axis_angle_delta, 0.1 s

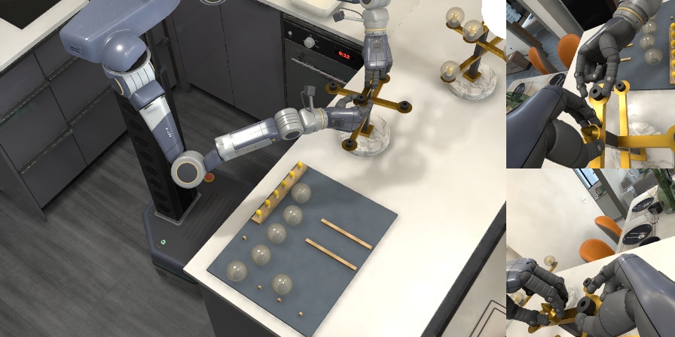R 627 97 255, 8 97 -25, 100 -8 0, 18, tips 15 24 124, 15 69 125, 6 44 75, -10 41 66, -22 40 59. L 616 172 260, -1 -1 -100, -50 87 0, 17, tips 16 -31 124, 23 -62 125, 6 -63 125, -10 -43 56, -22 -42 51. Base. Camera 1045 -1074 1614, -34 49 -80, 87 48 -8

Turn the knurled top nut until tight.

right position: 0.0 0.0 0.0; gripper: 1.7; thumb: 0.0 0.0 0.0; index: 0.0 0.0 0.0; middle: 0.0 0.0 0.0; ring: 0.0 0.0 0.0; little: 0.0 0.0 0.0
left position: 0.0 0.0 0.0; rotation: 0.97 0.25 -0.07 0.1; gripper: 0.1; thumb: 0.0 -3.3 -1.4; index: -0.2 1.6 -0.6; middle: 0.0 1.7 -0.7; ring: 0.0 0.0 0.0; little: 0.0 0.0 0.0
base: 0.0 0.0 0.0
